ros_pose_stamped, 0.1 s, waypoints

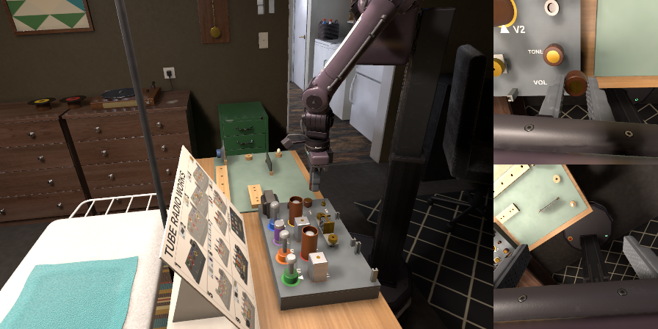R 435 88 574, 0 0 -100, 0 -100 0, 110. L 170 447 105, 0 0 -100, 38 -93 0, 25. Base. Camera 41 1250 595, 35 -81 -46, -93 -37 -5
right_pose: {position: {x: 0.4353, y: 0.0878, z: 0.5742}, orientation: {x: 1.000, y: 0.000, z: -0.001, w: 0.001}}
right_gripper: {position: 0.1100}
left_pose: {position: {x: 0.1703, y: 0.4474, z: 0.1052}, orientation: {x: 0.981, y: 0.193, z: 0.001, w: 0.002}}
left_gripper: {position: 0.0245}
base: {forward: 0.0000, left: 0.0000, turn_left: 0.000}

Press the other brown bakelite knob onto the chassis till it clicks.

right_pose: {position: {x: 0.4359, y: 0.0881, z: 0.5735}, orientation: {x: 1.000, y: 0.000, z: 0.000, w: 0.000}}
left_pose: {position: {x: 0.1365, y: 0.4604, z: 0.0906}, orientation: {x: 0.970, y: 0.241, z: -0.004, w: 0.001}}
left_gripper: {position: 0.0000}
base: {forward: -0.0004, left: -0.0005, turn_left: 0.000}
